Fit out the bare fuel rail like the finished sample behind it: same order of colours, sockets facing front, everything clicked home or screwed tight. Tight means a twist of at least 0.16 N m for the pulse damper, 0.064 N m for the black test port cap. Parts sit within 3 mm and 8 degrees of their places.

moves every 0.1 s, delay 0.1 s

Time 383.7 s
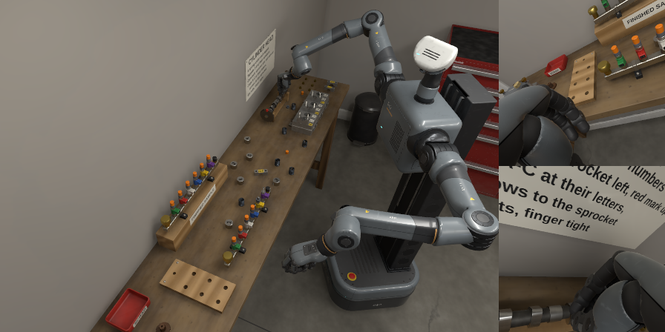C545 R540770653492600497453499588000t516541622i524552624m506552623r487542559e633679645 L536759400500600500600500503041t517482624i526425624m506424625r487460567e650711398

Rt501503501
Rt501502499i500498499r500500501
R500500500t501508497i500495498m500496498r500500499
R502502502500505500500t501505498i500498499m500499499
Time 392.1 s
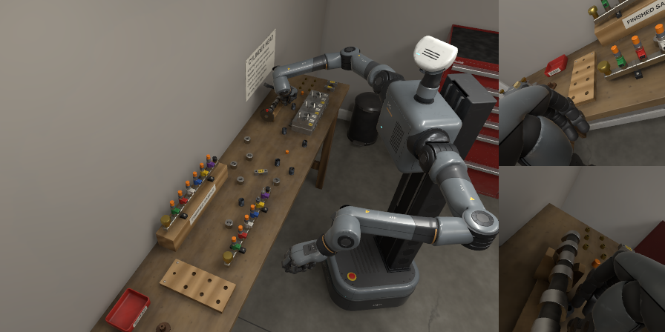C545 R549791664499599516559488580012t517533623i525561624m506561624r487540566e617722650 L536759400500600500600500503041t517482624i526425624m506424625r487460567e650711398

R500505499
R500506500
R500506500
R500506500
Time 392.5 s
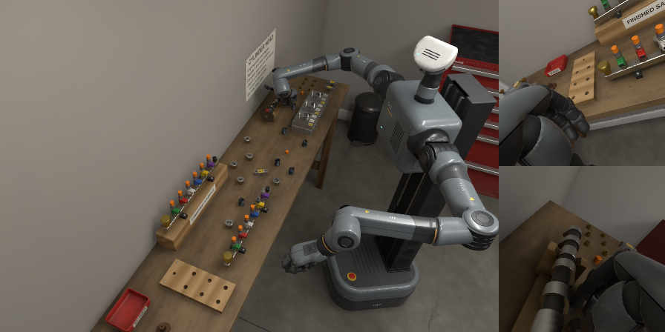C545 R549794663499599516559488580012t517533623i525561624m506561624r487540566e617723649 L536759400500600500600500503041t517482624i526425624m506424625r487460567e650711398

R500500500
Ri500500501
hold
R500500500
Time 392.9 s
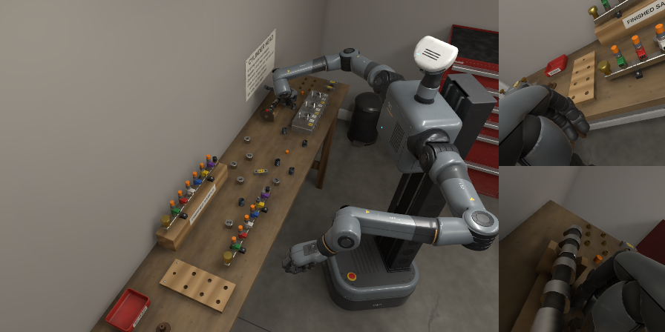C545 R549794663499599516559487580011t517533623i525561625m506561624r487540566e617723649 L536759400500600500600500503041t517482624i526425624m506424625r487460567e650711398

hold
hold
hold
R500501500
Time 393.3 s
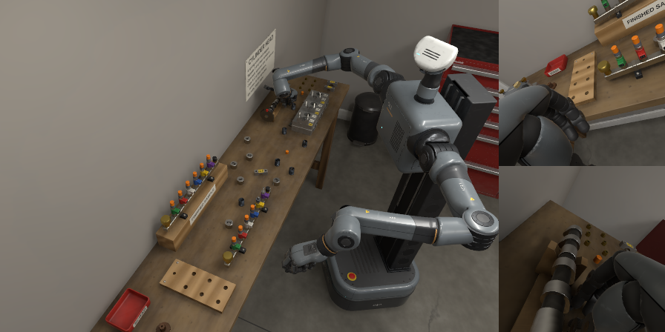C545 R549794663499599516559488580012t517533623i525561625m506561624r487540566e617723649 L536759400500600500600500503041t517482624i526425624m506424625r487460567e650711398

R501502501499500501500i500500499
R503502501
R506502502
R507501504
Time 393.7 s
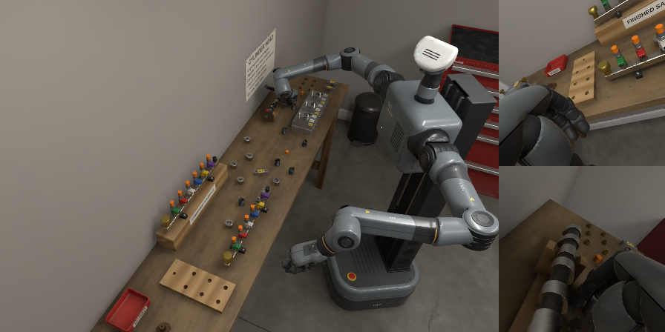C545 R550794663498599516559488580011t517533623i525560624m506561624r487540566e618722650 L536759400500600500600500503041t517482624i526425624m506424625r487460567e650711398

R508501507i500501501
R509501509
R509502510i500503502
R509501511500501500500
